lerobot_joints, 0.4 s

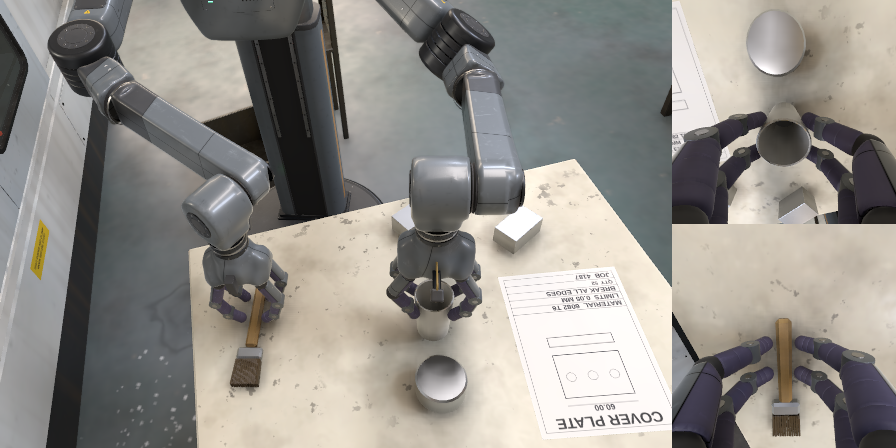R joints 82 -1 -95 58 86 -82 -34, 716 110 23, -1 0 -100, -6 100 0, 27, tips 22 -23 176, 22 23 176, -22 23 176, -22 -24 176. L joints 58 43 -35 57 -127 102 -91, 730 430 88, 0 0 -100, 0 -100 0, 42, tips 23 30 175, 22 -31 175, -22 -31 175, -22 31 175. Torso joints 699. Camera 1231 419 872, -63 -16 -76, -12 99 -11
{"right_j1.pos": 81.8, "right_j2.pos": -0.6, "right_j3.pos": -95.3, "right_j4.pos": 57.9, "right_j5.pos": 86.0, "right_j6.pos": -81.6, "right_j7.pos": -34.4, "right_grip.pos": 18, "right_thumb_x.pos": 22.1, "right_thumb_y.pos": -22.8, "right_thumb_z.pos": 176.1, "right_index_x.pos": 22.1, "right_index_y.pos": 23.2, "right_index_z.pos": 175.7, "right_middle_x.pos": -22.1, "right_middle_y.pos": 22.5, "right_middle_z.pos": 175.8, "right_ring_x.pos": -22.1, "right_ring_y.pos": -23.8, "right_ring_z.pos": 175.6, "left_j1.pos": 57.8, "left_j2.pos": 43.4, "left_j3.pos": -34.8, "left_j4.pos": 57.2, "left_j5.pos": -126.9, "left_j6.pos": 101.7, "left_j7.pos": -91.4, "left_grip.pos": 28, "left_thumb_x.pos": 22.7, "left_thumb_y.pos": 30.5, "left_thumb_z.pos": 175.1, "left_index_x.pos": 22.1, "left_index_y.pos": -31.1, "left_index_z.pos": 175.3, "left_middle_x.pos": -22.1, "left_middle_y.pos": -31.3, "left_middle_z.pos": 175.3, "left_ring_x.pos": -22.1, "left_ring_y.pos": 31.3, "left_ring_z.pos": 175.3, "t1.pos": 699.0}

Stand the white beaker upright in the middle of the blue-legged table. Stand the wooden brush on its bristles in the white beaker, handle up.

{"right_j1.pos": 81.3, "right_j2.pos": -0.8, "right_j3.pos": -95.5, "right_j4.pos": 57.5, "right_j5.pos": 85.6, "right_j6.pos": -81.1, "right_j7.pos": -34.5, "right_grip.pos": 9, "right_thumb_x.pos": 22.1, "right_thumb_y.pos": -15.8, "right_thumb_z.pos": 176.1, "right_index_x.pos": 22.1, "right_index_y.pos": 15.6, "right_index_z.pos": 175.9, "right_middle_x.pos": -22.1, "right_middle_y.pos": 15.9, "right_middle_z.pos": 176.1, "right_ring_x.pos": -22.1, "right_ring_y.pos": -16.0, "right_ring_z.pos": 175.9, "left_j1.pos": 57.8, "left_j2.pos": 43.4, "left_j3.pos": -34.8, "left_j4.pos": 57.1, "left_j5.pos": -127.0, "left_j6.pos": 101.6, "left_j7.pos": -91.4, "left_grip.pos": 38, "left_thumb_x.pos": 22.7, "left_thumb_y.pos": 40.7, "left_thumb_z.pos": 175.2, "left_index_x.pos": 22.1, "left_index_y.pos": -40.7, "left_index_z.pos": 175.3, "left_middle_x.pos": -22.1, "left_middle_y.pos": -40.8, "left_middle_z.pos": 175.4, "left_ring_x.pos": -22.1, "left_ring_y.pos": 41.5, "left_ring_z.pos": 175.4, "t1.pos": 698.9}
